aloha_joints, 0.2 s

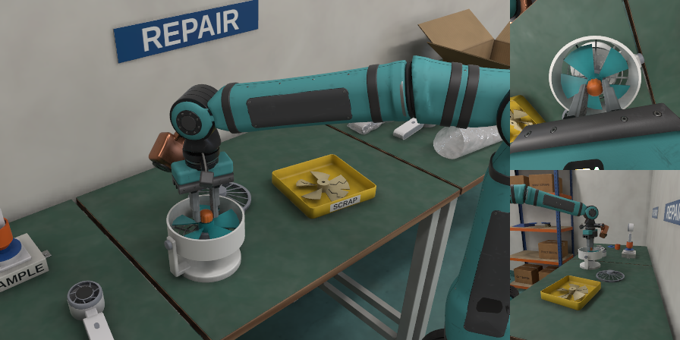R joints -39 -6 109 0 76 48, 477 330 924, 0 -1 -100, 17 99 -1, 27. Camera -307 732 1559, 71 -47 -52, -56 -83 0
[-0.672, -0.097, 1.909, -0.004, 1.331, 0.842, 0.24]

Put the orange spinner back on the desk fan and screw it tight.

[-0.671, -0.099, 1.912, -0.001, 1.325, 1.433, 0.00]
